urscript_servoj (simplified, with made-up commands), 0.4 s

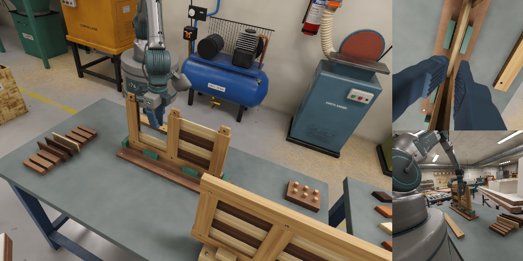R joints -36 41 91 0 48 -52, 519 356 989, 0 1 -100, -100 4 0, 14. Torso joints 255. Base. Camera 1137 716 1535, -74 -24 -63, -39 92 10
servoj([-0.6271, 0.7176, 1.5891, 0.0077, 0.8297, -0.9114])
rq_move(216)
set_torso([0.255])
set_base([0.000, 0.000, 0.0000])

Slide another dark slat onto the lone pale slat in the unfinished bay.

servoj([-0.5286, 0.7216, 1.5081, 0.0139, 0.9470, -0.9882])
set_base([0.000, 0.000, -0.0002])
